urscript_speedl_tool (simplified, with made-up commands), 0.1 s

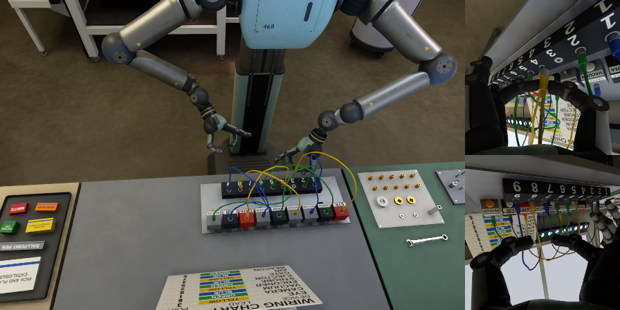R 30 909 646, 51 47 -72, 84 -8 54, 25, tips 0 -22 129, 23 103 129, 0 20 130, -23 100 132. L 296 946 581, -37 85 -38, 75 4 -66, 7, tips 0 14 128, 23 -78 145, 0 -10 131, -23 -77 146. Base. Camera 1049, 4 83 56, 100 -5 0

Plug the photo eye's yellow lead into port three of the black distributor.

right: speedl(in_tool([0.043, -0.164, -0.044, 0.60, 0.31, 0.19]), a=5)
right: rq_move(204)
right: set_thumb([0.000, 0.000, 0.000])
right: set_index([0.000, 0.000, 0.000])
right: set_middle([0.000, 0.000, 0.000])
right: set_ring([0.000, 0.000, 0.000])
left: speedl(in_tool([-0.071, 0.072, 0.051, 0.00, 0.00, 0.00]), a=5)
left: rq_move(255)
left: set_thumb([0.000, 0.000, 0.000])
left: set_index([0.000, 0.000, 0.000])
left: set_middle([0.000, 0.000, 0.000])
left: set_ring([0.000, 0.000, 0.000])
set_base([0.000, 0.000, 0.00])
